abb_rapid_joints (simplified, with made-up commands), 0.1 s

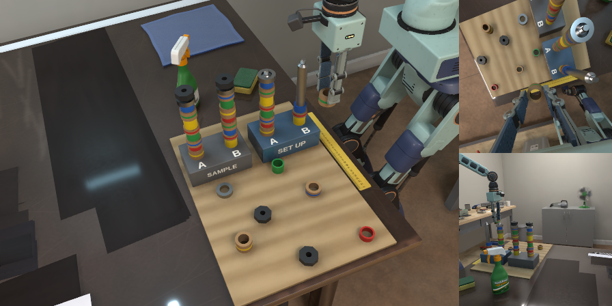R joints 6 21 43 106 -16 58 41, 421 224 270, 1 1 -100, 5 -100 -1, 37. Torso joints 381. Camera 767 851 834, -12 -67 -74, -96 26 -8
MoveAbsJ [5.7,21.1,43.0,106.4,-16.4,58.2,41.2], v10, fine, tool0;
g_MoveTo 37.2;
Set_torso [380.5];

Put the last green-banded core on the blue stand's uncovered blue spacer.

MoveAbsJ [12.8,16.0,43.6,106.4,-12.2,62.2,31.7], v400, fine, tool0;
g_MoveTo 33.6;
